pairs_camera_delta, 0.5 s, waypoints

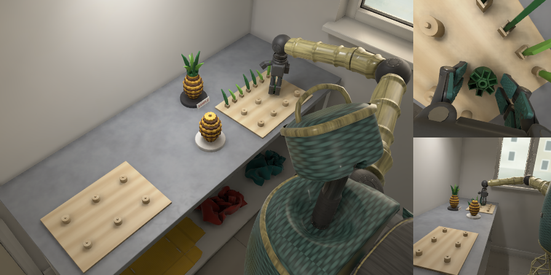R 323 -240 1836, 0 69 73, 24 -71 67, 67. Base. Camera 1997, -1 -68 -73

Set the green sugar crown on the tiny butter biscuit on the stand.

position x=-1 y=+0 z=-1 grip=-19 | base forward=+0 left=+0 turn_left=+0.0
